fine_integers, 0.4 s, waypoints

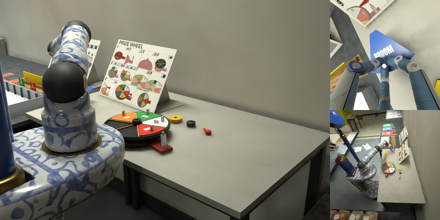R 493 607 82, 49 23 -84, -76 -35 -55, 8, tips 0 -11 146, 11 6 146, -11 6 146. Base. Camera -428 -812 576, 68 64 -35, 68 -73 -2
49253,60667,8208,-22129,14073,-4148,795,0,-1085,14590,1136,643,14602,-1070,550,14594,0,0,0

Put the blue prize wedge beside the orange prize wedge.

45821,51425,13750,-21291,16148,-4557,0,0,-304,14180,114,58,14035,-24,-17,13968,3,0,0
